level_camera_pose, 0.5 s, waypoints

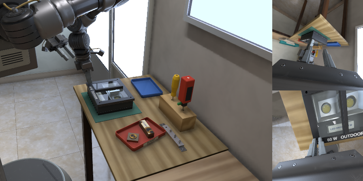R -193 580 1065, 16 98 8, 40 1 -92, 8. L -308 509 1173, 71 57 -42, 51 0 86, 36. Base. Camera 658, 3 50 86, 100 -6 0
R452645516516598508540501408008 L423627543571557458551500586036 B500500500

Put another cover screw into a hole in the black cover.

R452645516515599508540501408020 B501500500
